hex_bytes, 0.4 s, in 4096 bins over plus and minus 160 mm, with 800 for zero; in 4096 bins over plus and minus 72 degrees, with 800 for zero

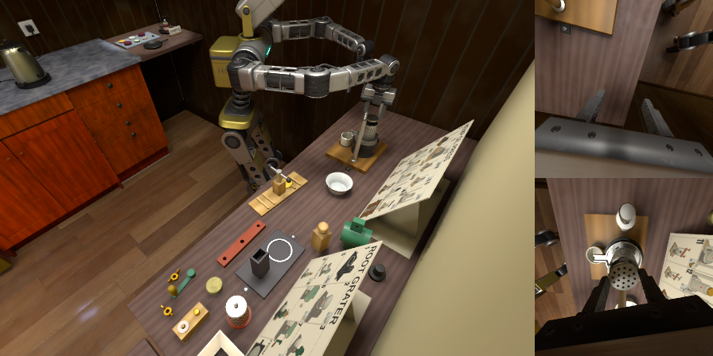R 411 635 956, 0 100 0, 90 0 -43, 51. L 416 683 1240, 0 100 1, -76 -1 65, 65. Base. Camera 846, -3 72 70, 100 4 0

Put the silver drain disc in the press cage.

80B7F688B800800800973800800800800800800690800800800
